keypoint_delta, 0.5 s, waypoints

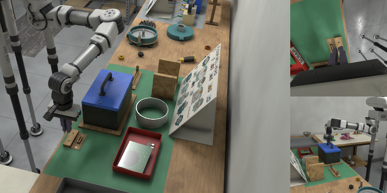R -248 877 831, 0 100 0, -97 0 23, 8. Base. Camera 967, 4 64 77, 100 -7 0

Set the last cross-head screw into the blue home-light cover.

R512379522490500502505500497 B500500500
